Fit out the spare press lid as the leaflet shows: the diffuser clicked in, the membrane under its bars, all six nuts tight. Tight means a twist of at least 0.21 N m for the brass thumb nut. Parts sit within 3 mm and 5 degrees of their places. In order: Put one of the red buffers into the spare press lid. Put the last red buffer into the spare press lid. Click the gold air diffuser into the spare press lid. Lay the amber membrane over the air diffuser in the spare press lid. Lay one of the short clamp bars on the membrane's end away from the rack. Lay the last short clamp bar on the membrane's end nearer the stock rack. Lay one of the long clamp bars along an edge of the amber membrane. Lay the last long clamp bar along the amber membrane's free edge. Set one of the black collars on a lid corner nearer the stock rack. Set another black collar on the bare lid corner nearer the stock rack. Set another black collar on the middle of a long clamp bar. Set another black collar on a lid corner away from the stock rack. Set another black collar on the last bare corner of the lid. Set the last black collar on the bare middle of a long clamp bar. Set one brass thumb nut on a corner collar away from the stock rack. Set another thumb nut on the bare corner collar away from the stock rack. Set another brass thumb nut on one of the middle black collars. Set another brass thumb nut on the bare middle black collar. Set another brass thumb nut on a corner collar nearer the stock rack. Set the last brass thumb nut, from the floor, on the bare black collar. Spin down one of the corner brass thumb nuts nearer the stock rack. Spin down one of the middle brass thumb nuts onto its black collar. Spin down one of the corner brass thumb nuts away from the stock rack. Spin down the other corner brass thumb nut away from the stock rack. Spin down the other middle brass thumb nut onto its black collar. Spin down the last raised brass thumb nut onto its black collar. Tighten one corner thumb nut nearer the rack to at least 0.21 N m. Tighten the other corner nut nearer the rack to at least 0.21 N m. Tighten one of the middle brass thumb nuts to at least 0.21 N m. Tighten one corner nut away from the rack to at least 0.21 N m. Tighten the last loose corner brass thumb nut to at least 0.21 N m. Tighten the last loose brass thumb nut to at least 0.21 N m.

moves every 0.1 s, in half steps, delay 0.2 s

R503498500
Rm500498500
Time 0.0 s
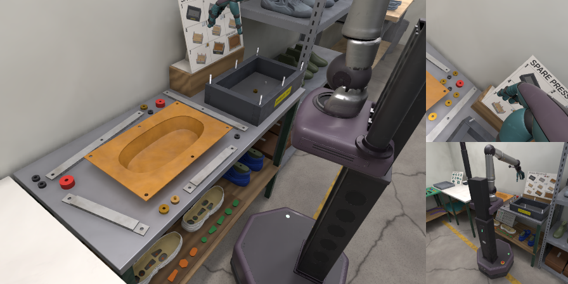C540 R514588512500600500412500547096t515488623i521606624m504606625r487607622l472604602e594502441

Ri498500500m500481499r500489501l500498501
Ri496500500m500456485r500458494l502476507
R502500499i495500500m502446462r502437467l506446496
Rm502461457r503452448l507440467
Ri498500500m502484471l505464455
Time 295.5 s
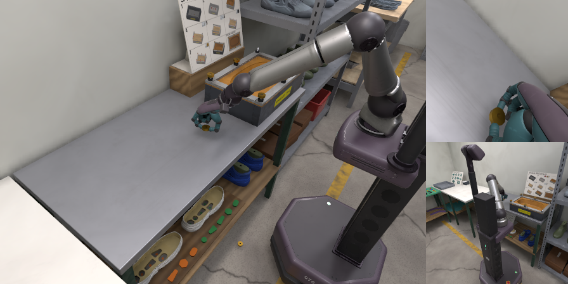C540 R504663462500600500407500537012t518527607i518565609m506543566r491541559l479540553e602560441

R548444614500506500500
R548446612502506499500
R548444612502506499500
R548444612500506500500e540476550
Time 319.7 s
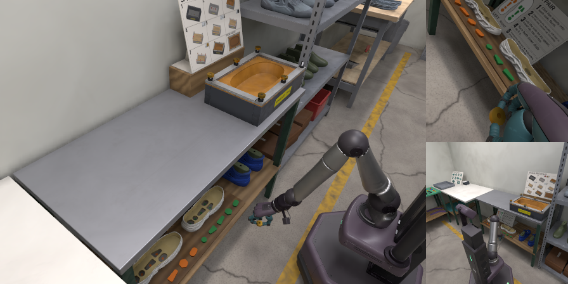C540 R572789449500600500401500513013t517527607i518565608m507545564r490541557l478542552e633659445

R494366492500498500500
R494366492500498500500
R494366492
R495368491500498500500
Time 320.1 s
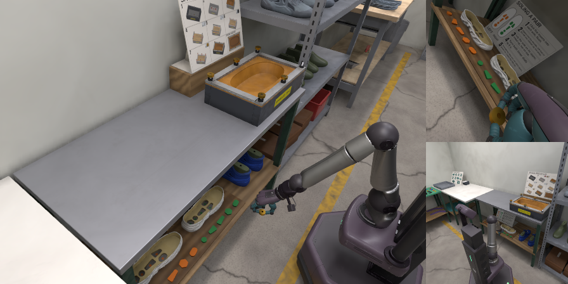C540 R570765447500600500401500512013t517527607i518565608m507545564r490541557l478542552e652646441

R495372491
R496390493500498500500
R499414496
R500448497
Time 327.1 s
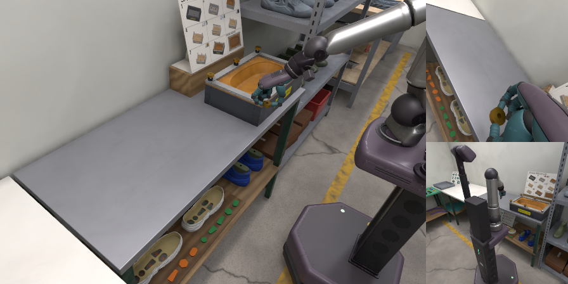C540 R549634459500600500401500511013t517527606i517565608m507545564r490542557l478542552e655539453

R504496499500500500500 B526500499
B511500500
hold
hold
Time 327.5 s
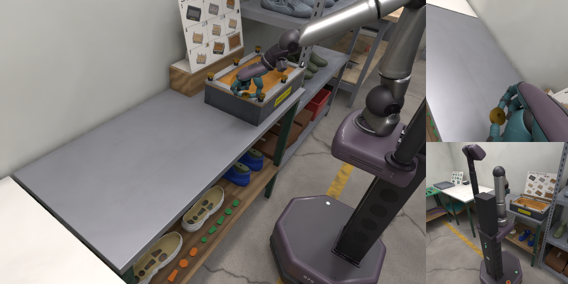C540 R534634470500600500401500511013t517527606i517565608m507545564r490542557l478542552e640539464

hold
hold
hold
hold
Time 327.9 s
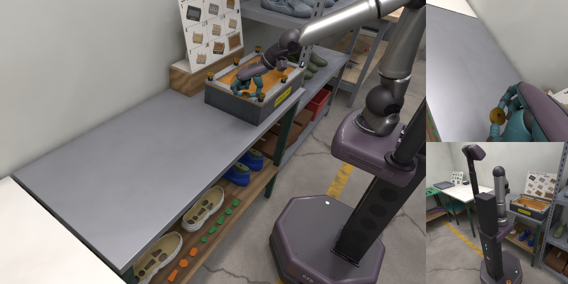C540 R535633470500600500401500511013t517527606i517565608m507545564r490542557l478542552e640539464

hold
R518496521500506500500
R538494544500514500500
R558492571500522500500
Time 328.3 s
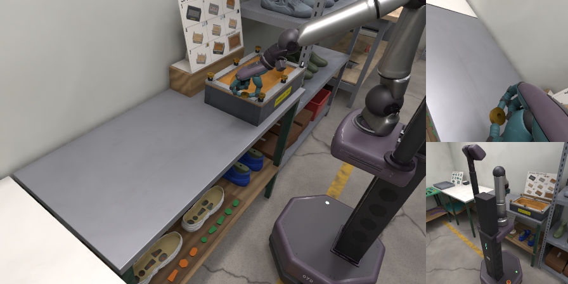C540 R535634470500600500401500511013t517527606i517565608m507545564r490542557l478542552e640539464

R572494588500526500500
R579496596500528500500
R583496600500530500500
R583496600500530500500
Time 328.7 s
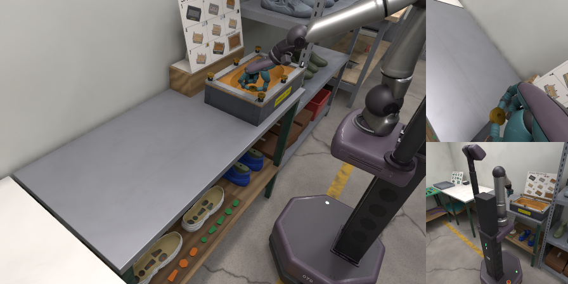C540 R544633482500600500403500524013t517527606i517565608m507545564r490542557l478542552e647538465

R581496602500532500500
R581496602500532500500
R581496602502530499500
R581496602502530499500
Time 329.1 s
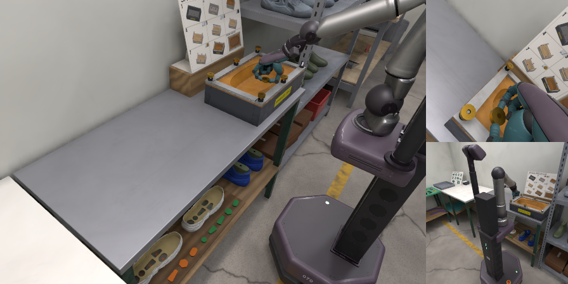C540 R558632500499600500409500542013t517527606i517565608m507545564r490542557l478542552e656538464

R581498602502530499500
R581498602500530500500
R580498600500530500500
R580496600500532500500
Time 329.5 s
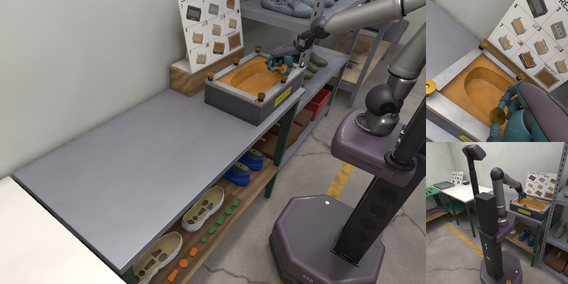C540 R573632518500600500418500558013t517527606i517565608m507545564r490542557l478542552e662538463

R581496602502532499500
R581498602502532499500
R581500602502530499500
R580500600500530500500
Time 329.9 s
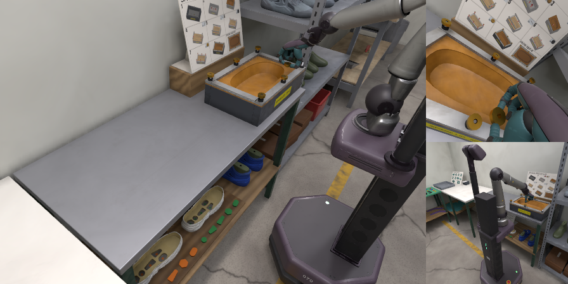C540 R587632536499600500431500572013t517527606i517565608m507545564r490542557l478542552e662538462

R580500600500530500500
R580500600500530500500
R577500597502530499500
R567504582502526499500
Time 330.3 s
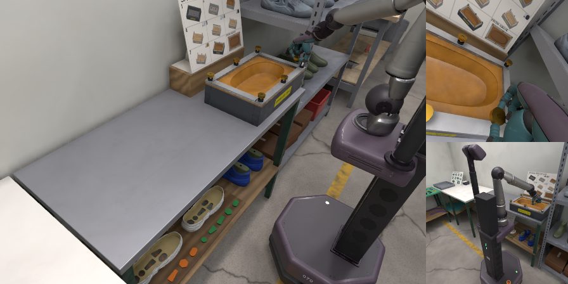C540 R601632554499600499446500584013t517527606i517565608m507545564r490542557l478542552e656538464

R553508562502520499500
R532506538
hold
R505500506501502502500
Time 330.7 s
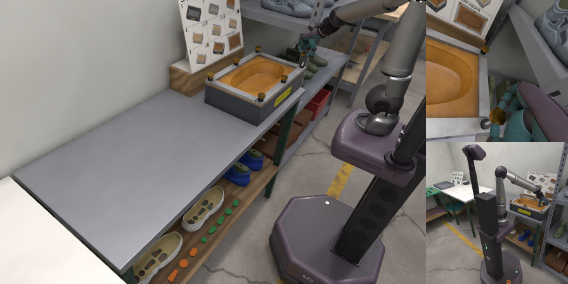C540 R612633567500600500458500591013t517527606i517565608m507545564r490542557l478542552e648538469

R502500499
hold
R500502497
R500514497
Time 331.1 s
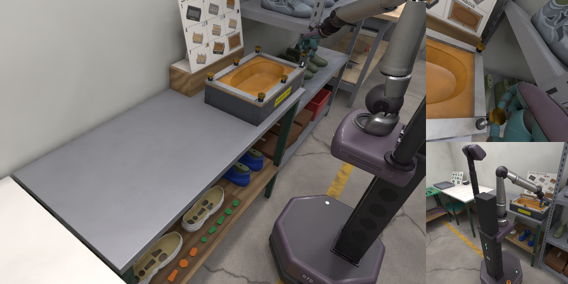C540 R613633569499600500460500592013t517527606i517565608m507545564r490542557l478542552e646538470

R502528496
R502534496
R503534497
R502522499
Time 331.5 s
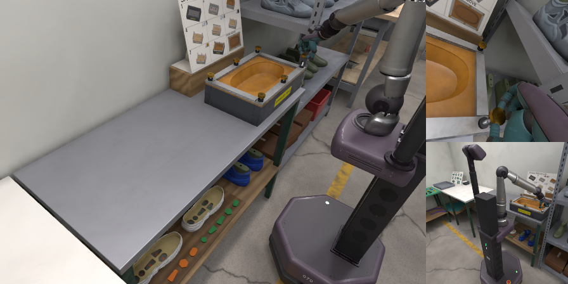C540 R613636568499600500460500591013t517527606i517565608m507545564r490542557l478542552e645538471

R502510499
hold
hold
hold
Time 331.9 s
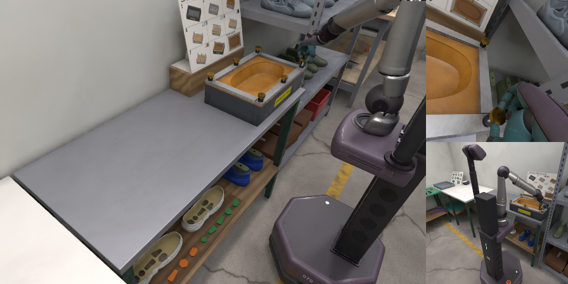C540 R613640568499600500460500592013t517527606i517565608m507545564r490542557l478542552e644539473

hold
hold
R504500499
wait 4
R500500500
R500504500
R500508500
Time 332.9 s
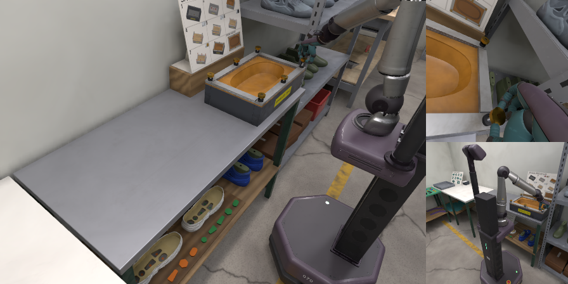C540 R613640568499600500460500592013t517527606i517565608m507545564r490542557l478542552e644539473

R502510499
R502512499
R502512499
R500512500
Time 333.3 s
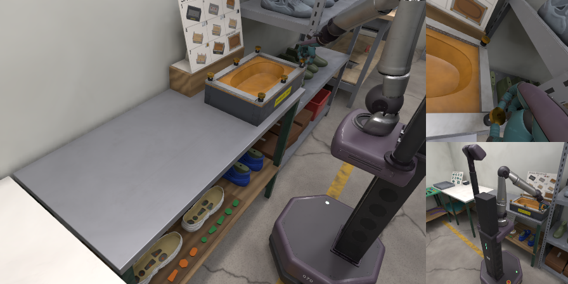C540 R613641568499600500460500592013t517527606i517565608m507545564r490542557l478542552e643539474

R500512500
hold
hold
R502498499
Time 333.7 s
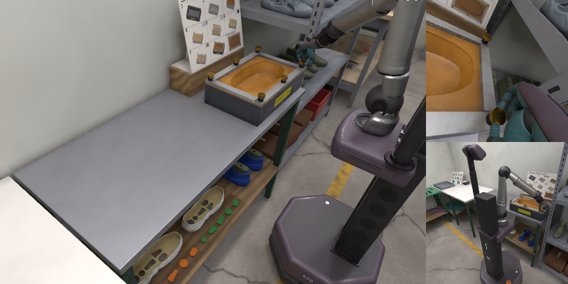C540 R613644568499600500460500592013t517527606i518565608m507545564r490542557l478542552e642539475

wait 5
Rt500501500i501496498
R502498499i500498500
Rt500499500i500501500
R502494499t500497500i500503500
R503480500t499494499i499505499
R503466500t499494500i499507499m500499504r500498503l500499501
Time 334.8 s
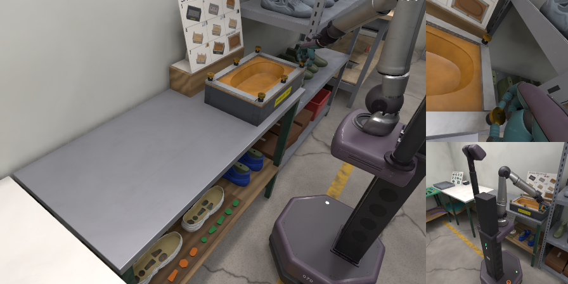C540 R613644568499600500460500592015t517526606i517566608m507545564r490542557l478542552e642539475

R503470500t500497500i499505500m500500506r500497504l501497503
R502484499i500502500m500500506r500499506l501498504
Rm500500505l501499506
Rm500499504r500501503l500501504
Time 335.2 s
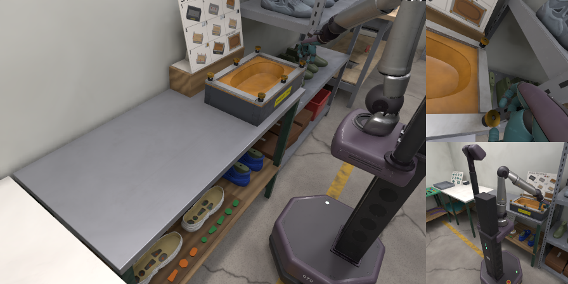C540 R613639568499600500460499592024t516520606i516573607m507544569r490540561l479539554e644539473

Rr500500502l500500503
Rt500501500i500500501l500500501
Rt512507503i499508504m499500506r500500502
Rt536525501i501533508m498510531r499499516l500499506
Rt548544490i504550502m497553551r496525548l496508530
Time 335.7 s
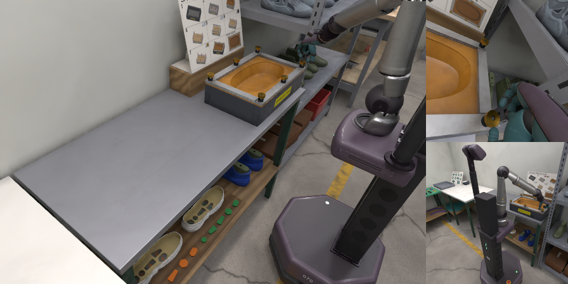C540 R613639568499600500460500592023t517520606i517573608m507543574r490540565l479539559e644539472

Rt536557475i509554486m498597528r493576547l487542543
Rt507558467i508532485m500595492r493597515l479576521
Rt489541474i506514489r496572485l486571494
Rt486520488i503505495m501511492r497533481l497539486
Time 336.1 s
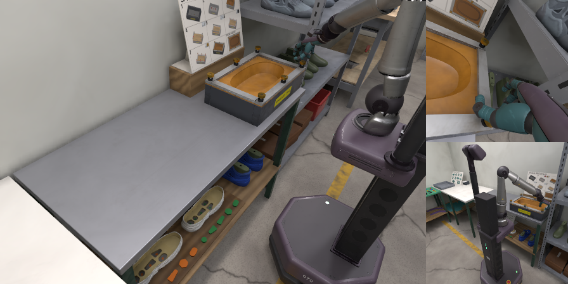C540 R613639568499600500460500592034t568563599i520626611m503598628r486569617l474550593e644539472

Rt493503501i502499502m500493506r496514489l502524487
Rt495492511i502488511m500446521r497489505l504509496
Rt490485517i502480516m501403496r497438506l510478501
R493488519t481481516i502479514m501409454r498411471l519446478
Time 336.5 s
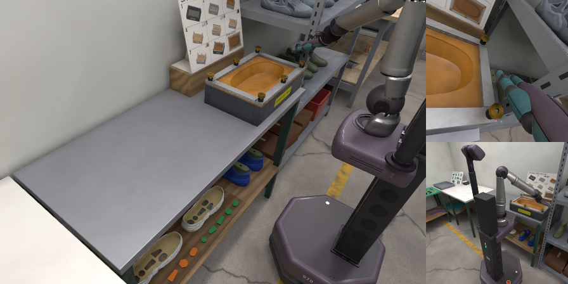C540 R614640565498600499463500593026t559603574i527641600m504646610r491629611l456595603e645539472

Rt479484509i501486508m500451443r500432443l517450453
Ri501492504r502475447l514474456
Rt494498499i500493504
Rt499498501m500500494r501501492l501500494
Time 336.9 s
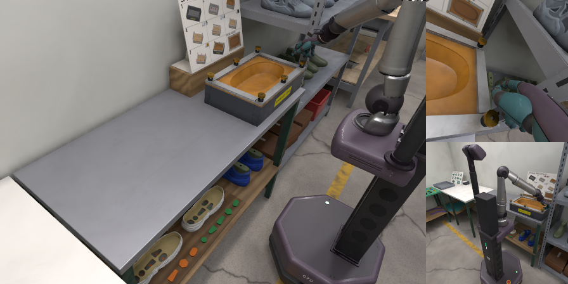C540 R613639568499600501461499592000t539583594i529617618m505540579r489539585l475540581e644539472

R502498499500500500500t500498501m500501495r500500498l500500497
R500496494500506500500r500500499
R499492490500512500500r500500499
R499490483500518500500l500501499
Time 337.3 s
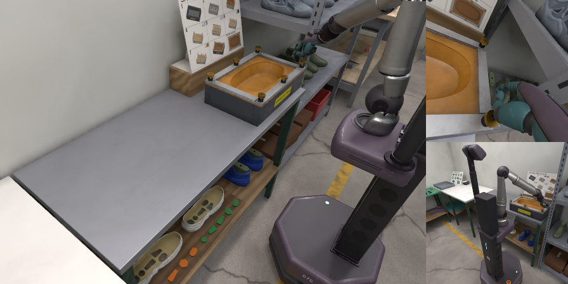C540 R613639568499600500460500592000t533579594i529610621m505540565r490538559l478536557e644539472

R499490483500520500500
R499492483500520500500
R500492484500520500500l500501499
R500492484500520500500
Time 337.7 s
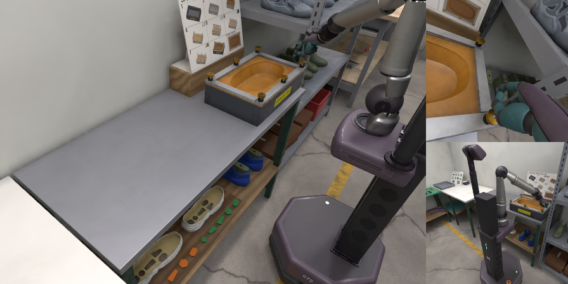C540 R613638566499600500469500595000t533578595i529610622m505540564r490538559l478537555e646538469

R500492484500522500500
R499492483500522500500
R499492483500522500500
R498492486500520500500
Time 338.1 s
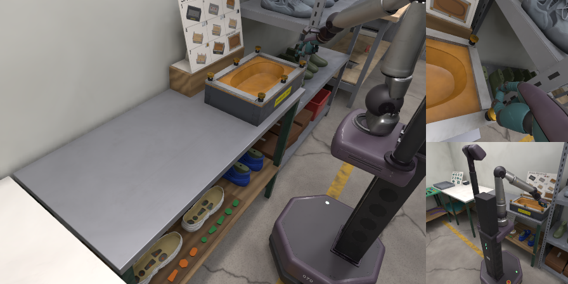C540 R612636563499600500480499598000t533578595i529610622m505540564r490538558l478538554e648538466

R500492484500520500500
R500492484499520498500
R500492484500522500500
R498490486500522500500
